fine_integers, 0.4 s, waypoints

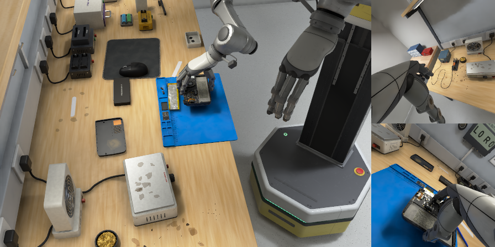R 428 -388 48, 0 0 -100, 67 -75 0, 91, tips 11 3 134, 25 110 135, 7 110 136, -12 110 132. L 668 25 433, 0 0 -100, -100 0 0, 104, tips 9 10 133, 25 -112 135, 6 -113 135, -11 -113 131. Camera 1283 232 1001, -53 -42 -73, -61 79 -1
42786,-38774,4803,-29334,-11190,-81,9079,1075,292,13425,2489,10968,13549,677,11015,13569,-1152,11046,13198,66850,2506,43345,-22218,22208,50,10370,877,990,13309,2492,-11246,13485,648,-11256,13531,-1139,-11324,13129

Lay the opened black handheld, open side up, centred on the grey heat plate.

54663,-34737,11653,-29113,-11977,-72,7615,1079,3209,13212,2392,9300,13834,653,10206,13582,-1156,10771,13270,66909,2540,43314,-22227,22209,33,10370,877,990,13309,2492,-11246,13485,648,-11256,13531,-1139,-11324,13129
